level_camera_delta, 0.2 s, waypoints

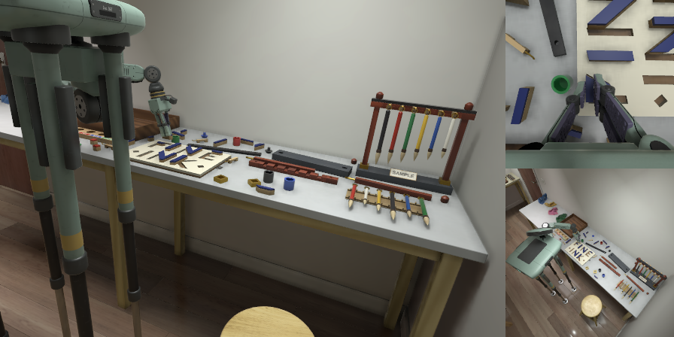R -348 372 1340, 26 96 -10, -37 0 -93, 13. Base. Camera 1243, 3 36 93, 100 -8 0

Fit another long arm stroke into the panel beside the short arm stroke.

R500510500500500500487 B500500500
